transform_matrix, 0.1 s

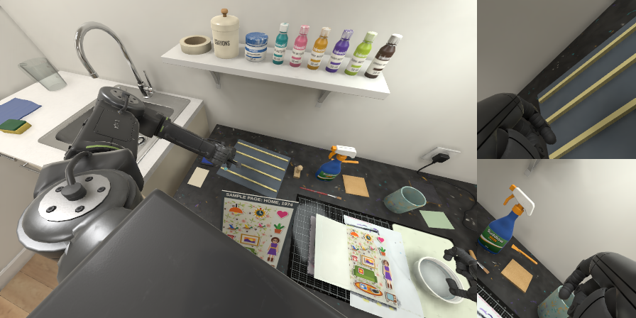R 378 -379 234, 28 9 -95, 91 28 30, 22, tips 14 15 90, 14 63 92, 6 37 62, -8 34 55, -18 33 50. L 461 288 76, -1 0 -100, -97 -23 1, 14, tips 14 -20 91, 14 -59 91, 6 -36 62, -8 -34 56, -18 -33 50. Base. Head 31 54. Camera 114 38 695, 50 30 -81, 52 -85 0
right matrix: -0.293 0.913 0.283 0.378 0.956 0.279 0.088 -0.379 0.002 0.297 -0.955 0.234; gripper: 0.022; thumb: 0.014 0.015 0.090; index: 0.014 0.063 0.092; middle: 0.006 0.037 0.062; ring: -0.008 0.034 0.055; little: -0.018 0.033 0.050
left matrix: 0.230 -0.973 -0.005 0.461 -0.973 -0.230 0.000 0.288 -0.001 0.005 -1.000 0.076; gripper: 0.014; thumb: 0.014 -0.020 0.091; index: 0.014 -0.059 0.091; middle: 0.006 -0.036 0.062; ring: -0.008 -0.034 0.056; little: -0.018 -0.033 0.050
base: 0.000 0.000 0.000
head: 0.549 0.950

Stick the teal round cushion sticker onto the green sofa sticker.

right matrix: -0.292 0.914 0.282 0.378 0.956 0.279 0.088 -0.379 0.002 0.296 -0.955 0.234; gripper: 0.023
left matrix: 0.111 -0.994 -0.001 0.444 -0.994 -0.111 0.003 0.312 -0.003 0.001 -1.000 0.066; ring: -0.008 -0.034 0.055
head: 0.548 0.949
